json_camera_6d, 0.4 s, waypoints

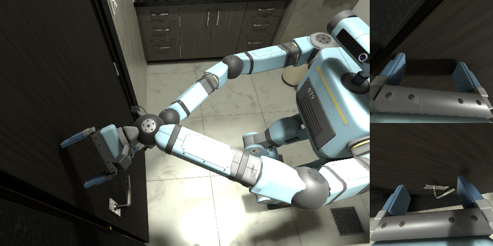R -198 86 834, -82 56 11, -1 -21 98, 94. L -238 90 522, -88 43 -19, -39 -90 -21, 94. Camera 1930, 0 -51 -86
{"right": {"position": [-0.198, 0.086, 0.834], "rotation": [-0.573, -0.801, -0.175, -0.013, -0.205, 0.979], "gripper": 0.094}, "left": {"position": [-0.238, 0.090, 0.522], "rotation": [0.263, 0.110, -0.958, -0.388, -0.897, -0.210], "gripper": 0.094}}

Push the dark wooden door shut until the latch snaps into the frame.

{"right": {"position": [-0.193, 0.089, 0.832], "rotation": [-0.574, -0.799, -0.180, -0.025, -0.203, 0.979], "gripper": 0.094}, "left": {"position": [-0.275, 0.104, 0.524], "rotation": [0.265, 0.111, -0.958, -0.377, -0.902, -0.209], "gripper": 0.094}}
